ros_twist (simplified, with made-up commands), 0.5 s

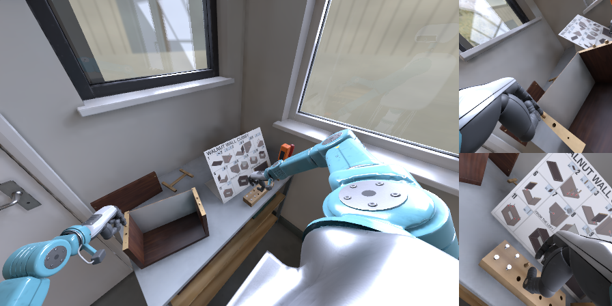R 399 -558 835, 0 0 -100, 100 0 0, 12, tips 17 28 106, 17 66 108, 7 44 74. L 558 8 977, 19 -25 -95, -73 61 -31, 0, tips 21 -44 80, 17 -48 125, 6 -44 74. Base. Head -44 37. Camera 95 -61 1491, 58 -56 -59, -70 -72 0

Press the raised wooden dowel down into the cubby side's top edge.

right_twist: {linear: {x: 0.000, y: 0.000, z: 0.000}, angular: {x: 0.00, y: 0.00, z: 0.00}}
right_gripper: {position: 0.012}
right_thumb: {thumb_x: 0.000, thumb_y: 0.000, thumb_z: 0.000}
right_index: {index_x: 0.000, index_y: 0.000, index_z: 0.000}
right_middle: {middle_x: 0.000, middle_y: 0.000, middle_z: 0.000}
left_twist: {linear: {x: 0.000, y: 0.001, z: -0.016}, angular: {x: 0.00, y: 0.00, z: 0.00}}
left_gripper: {position: 0.000}
left_thumb: {thumb_x: 0.000, thumb_y: 0.000, thumb_z: 0.000}
left_index: {index_x: 0.001, index_y: 0.000, index_z: -0.001}
left_middle: {middle_x: 0.000, middle_y: 0.000, middle_z: 0.000}
cmd_vel: {linear: {x: 0.000, y: 0.000}, angular: {z: 0.000}}
head: {pan: 0.00, tilt: 0.00}
